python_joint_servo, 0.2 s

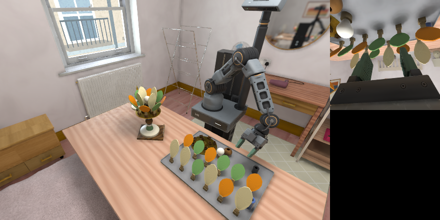R joints -64 32 109 -55 49 -61, 378 353 953, 58 -21 -79, 27 96 -6, 60. Torso joints 533. Base. Camera 1068 467 1573, -61 -58 -54, -69 73 -1
arm.servo_j([-1.115, 0.566, 1.897, -0.958, 0.861, -1.060])
arm.gripper.move(0.060)
torso.move(0.533)
base.move(0.000, 0.000, 0.000)

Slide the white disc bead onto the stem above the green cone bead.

arm.servo_j([-1.147, 0.693, 1.776, -1.037, 0.801, -1.034])
